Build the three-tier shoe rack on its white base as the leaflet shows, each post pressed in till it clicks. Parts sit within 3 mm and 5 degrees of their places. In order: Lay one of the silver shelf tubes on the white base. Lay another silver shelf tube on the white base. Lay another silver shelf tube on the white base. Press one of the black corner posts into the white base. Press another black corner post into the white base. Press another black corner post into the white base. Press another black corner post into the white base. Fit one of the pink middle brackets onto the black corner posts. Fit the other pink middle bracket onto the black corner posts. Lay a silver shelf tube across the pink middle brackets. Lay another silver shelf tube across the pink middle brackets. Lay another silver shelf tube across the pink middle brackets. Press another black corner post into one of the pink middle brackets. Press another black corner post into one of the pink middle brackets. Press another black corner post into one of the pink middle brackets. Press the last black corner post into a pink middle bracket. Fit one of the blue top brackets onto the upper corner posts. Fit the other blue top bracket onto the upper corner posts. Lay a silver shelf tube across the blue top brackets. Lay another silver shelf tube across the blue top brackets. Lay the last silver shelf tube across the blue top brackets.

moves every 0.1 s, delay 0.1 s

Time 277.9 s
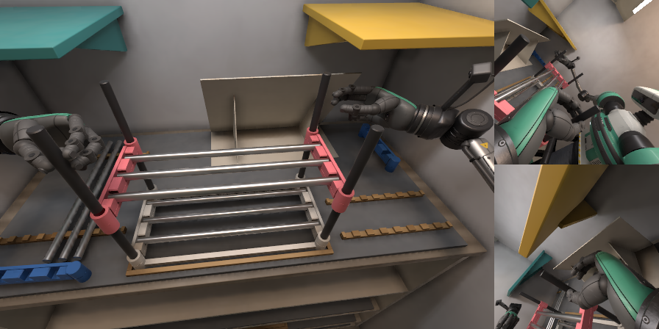C544 R545554356401504487487500599028t515525624i524568626m506568625r490540566l479540559e605578258 L439545299562496421421495439011t516467624i524442626m506441624r490458556l478459551e382567241 E494540

L500503500
L500502500
hold
Lt502483494m500507497
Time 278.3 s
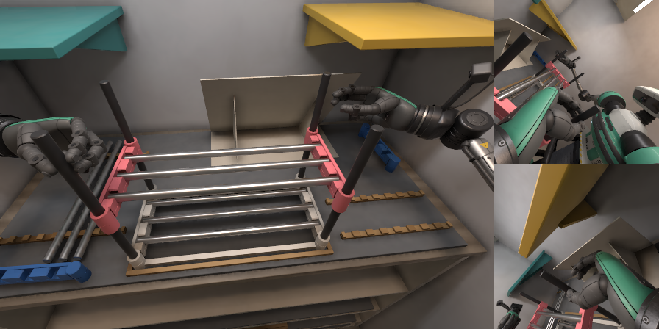C544 R545554356401504487487500599028t515525624i524568626m506568625r490540566l479540559e605578258 L439547299562496421421495438011t516467624i524442626m506441624r490458556l478459551e382568241 E494540

L500500500
hold
hold
L500503499t504469487i497517493m499513494r500500501l500500501
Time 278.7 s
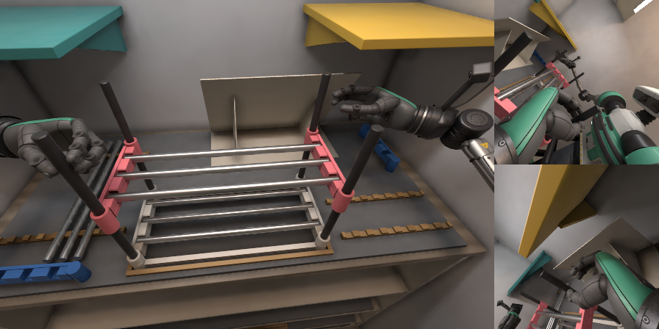C544 R545554356401504487487500599028t515525624i524568626m506568625r490540566l479540559e605578258 L439547299562496421421495439011t515467624i524442626m506441624r490458556l478459551e382568241 E494540

L500506499t507453472i495526487m499522488
L500510500t509447463i493530483m499525484
L500511500i493531483m499526484r500499499l501500499
L500512500
